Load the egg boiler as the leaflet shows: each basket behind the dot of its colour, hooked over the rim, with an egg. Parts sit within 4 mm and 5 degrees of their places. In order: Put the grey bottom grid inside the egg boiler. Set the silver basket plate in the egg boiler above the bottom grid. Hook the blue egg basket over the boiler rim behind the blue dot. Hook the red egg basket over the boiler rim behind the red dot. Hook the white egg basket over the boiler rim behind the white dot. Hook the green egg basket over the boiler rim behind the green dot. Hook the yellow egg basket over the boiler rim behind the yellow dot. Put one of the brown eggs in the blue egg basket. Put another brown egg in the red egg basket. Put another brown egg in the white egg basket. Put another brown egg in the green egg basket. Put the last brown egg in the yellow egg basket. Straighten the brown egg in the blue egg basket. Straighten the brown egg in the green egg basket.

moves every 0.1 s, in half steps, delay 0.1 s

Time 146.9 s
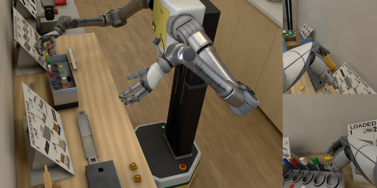C540 R377767648507565424402490483046t513519635i526582636m507582635r489544570e477750730 L496694486418556513513495599104t509510633i525388635m506387635r489387631e613711491

R488496574504510501500r500499502
R484518603508518500500
R480532618512522500500
R479534622514524499500
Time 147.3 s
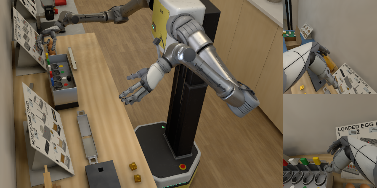C540 R374770666499569428401490492050t513517635i526583636m507584635r489543571e481747738 L496694486418556513513495599104t509510633i525388635m506387635r489387631e613711491

R479536620512526498500
R479534620512526498500
R478536618514526497500
R478534618513526495500
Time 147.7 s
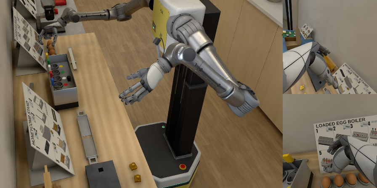C540 R368778691488575435401492509050t513517635i526583636m507584635r489543571e486746743 L496694486418556513513495599104t509510633i525388635m506387635r489387631e613711491

R479536620513528495500
R477534621513528495500
R476536619513528493500
R476534617513526493500
